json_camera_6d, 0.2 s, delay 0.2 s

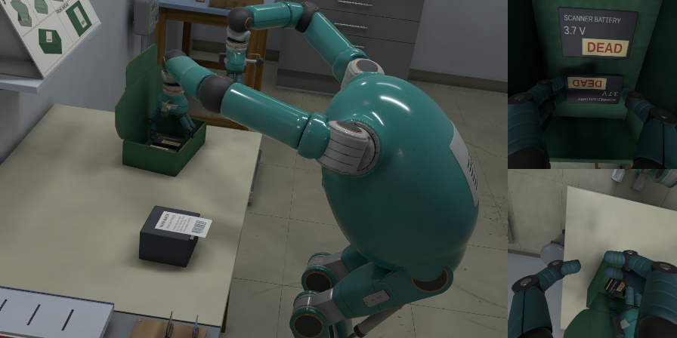R -69 -212 2184, -13 88 46, 14 48 -87, 30, tips 0 -24 130, 12 23 131, -12 23 131. L -241 -85 2136, -12 88 47, -96 -22 18, 78, tips 0 50 145, 12 -45 146, -12 -45 144. Base. Camera 972, 11 -88 -46
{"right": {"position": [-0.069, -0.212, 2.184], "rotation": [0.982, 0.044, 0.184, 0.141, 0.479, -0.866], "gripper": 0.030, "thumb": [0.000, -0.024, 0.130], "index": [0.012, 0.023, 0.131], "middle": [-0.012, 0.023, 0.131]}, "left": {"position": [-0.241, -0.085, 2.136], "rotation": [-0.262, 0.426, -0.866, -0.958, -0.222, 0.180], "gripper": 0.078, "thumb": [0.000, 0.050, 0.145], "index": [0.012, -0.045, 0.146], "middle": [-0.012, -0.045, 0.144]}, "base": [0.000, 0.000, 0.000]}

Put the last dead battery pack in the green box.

{"right": {"position": [-0.069, -0.212, 2.184], "rotation": [0.982, 0.043, 0.184, 0.141, 0.479, -0.866], "gripper": 0.030, "thumb": [0.000, -0.024, 0.130], "index": [0.012, 0.023, 0.131], "middle": [-0.012, 0.024, 0.132]}, "left": {"position": [-0.240, -0.085, 2.136], "rotation": [-0.262, 0.426, -0.866, -0.958, -0.221, 0.181], "gripper": 0.090, "thumb": [0.000, 0.055, 0.145], "index": [0.012, -0.051, 0.146], "middle": [-0.012, -0.051, 0.146]}, "base": [0.000, 0.000, 0.000]}
